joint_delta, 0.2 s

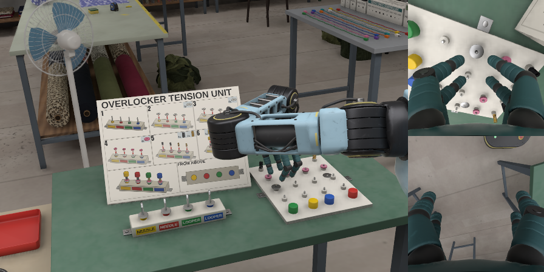R joints -1 119 18 123 -57 87 127, 361 -308 279, 0 0 -100, 0 100 0, 112, tips 19 -66 131, 19 66 131, -19 66 131, -19 -66 131. L joints 60 70 -68 105 -101 86 68, 448 343 65, 0 0 -100, 82 57 0, 32, tips 19 24 131, 19 -24 131, -19 -24 131, -19 24 131. Torso joints 722. Base. Camera -801 492 770, 90 5 -42, 3 -100 -5

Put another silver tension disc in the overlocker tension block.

R499500500500500500500500 L491494494491492487498501t500500500i500500500m500500500r500500500 B500500500
